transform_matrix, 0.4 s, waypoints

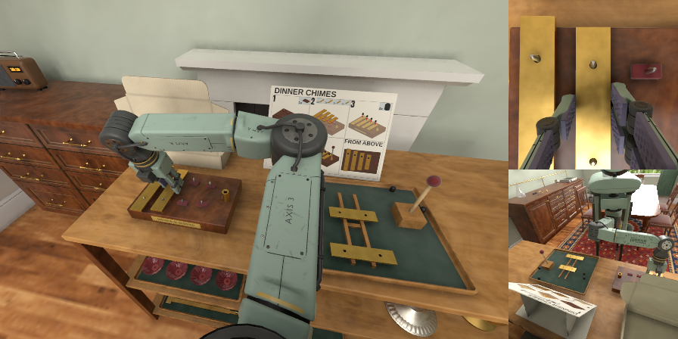R 741 184 69, 31 -11 -94, -32 -95 0, 36. Base. Camera 240 -11 533, 75 -10 -65, -13 -99 0
matrix: 0.893 -0.323 0.314 0.741 -0.303 -0.946 -0.112 0.184 0.333 0.004 -0.943 0.069; gripper: 0.036
base: 0.000 0.000 0.000

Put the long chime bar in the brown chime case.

gripper: 0.051
